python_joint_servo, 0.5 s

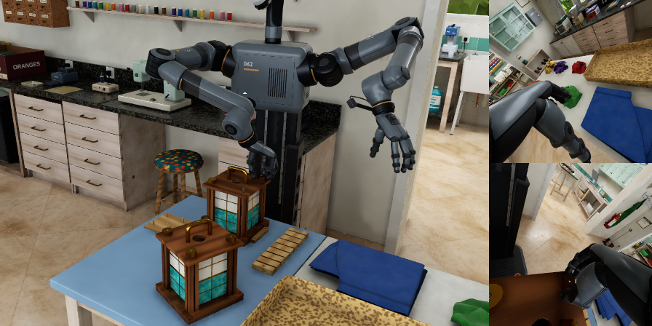R joints 86 39 -92 111 115 -46 -55, 385 75 199, 2 -2 -100, -61 79 -3, 30, tips 16 24 123, 26 70 125, 6 69 124, -13 40 66. L joints 39 125 -52 116 -100 53 -112, 452 473 340, -1 0 -100, -71 -70 1, 96, tips 17 13 122, 29 -106 123, 6 -107 125, -18 -107 121. Torso joints 773. Base. Camera 1788 486 824, -88 -30 -37, -33 94 3
right.servo_j([1.497, 0.688, -1.600, 1.938, 2.015, -0.806, -0.967])
right.gripper.move(0.030)
right.move_thumb(0.016, 0.024, 0.123)
right.move_index(0.026, 0.070, 0.125)
right.move_middle(0.006, 0.069, 0.124)
right.move_ring(-0.013, 0.040, 0.066)
left.servo_j([0.686, 2.177, -0.899, 2.018, -1.749, 0.925, -1.948])
left.gripper.move(0.096)
left.move_thumb(0.017, 0.013, 0.122)
left.move_index(0.029, -0.106, 0.123)
left.move_middle(0.006, -0.107, 0.125)
left.move_ring(-0.018, -0.107, 0.121)
torso.move(0.773)
base.move(0.000, 0.000, 0.000)

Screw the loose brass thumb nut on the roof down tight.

right.servo_j([1.506, 0.333, -1.502, 1.557, 2.122, -1.530, -1.918])
right.move_thumb(0.017, 0.024, 0.123)
left.servo_j([0.689, 2.184, -0.898, 2.019, -1.741, 0.926, -1.954])
torso.move(0.770)
